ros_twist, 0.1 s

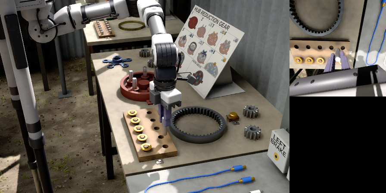R 462 -489 106, 1 -1 -100, -1 -100 1, 17. Base. Camera -37 -1267 726, 42 76 -50, 87 -49 -1

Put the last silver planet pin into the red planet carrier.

twist: {linear: {x: 0.090, y: 0.217, z: 0.018}, angular: {x: 0.00, y: 0.00, z: 0.00}}
gripper: {position: 0.008}
cmd_vel: {linear: {x: 0.000, y: 0.000}, angular: {z: 0.00}}
